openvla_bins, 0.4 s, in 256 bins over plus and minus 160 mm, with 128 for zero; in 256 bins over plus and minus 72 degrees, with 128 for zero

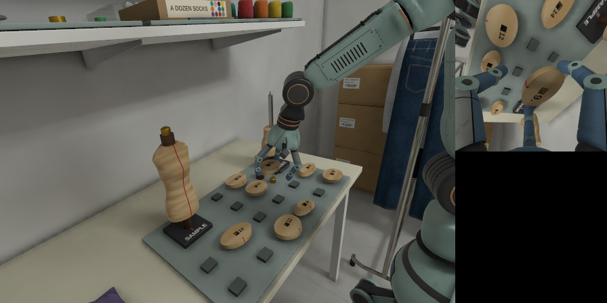R 145 51 728, -11 81 57, -75 -45 49, 90, tips 0 -49 147, 50 24 147, -50 22 147. Base. Camera 569, -10 -90 -41

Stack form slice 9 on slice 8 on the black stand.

136 63 168 129 127 129 135 128 128 128 128 128 128 128 128 128 128 128 128
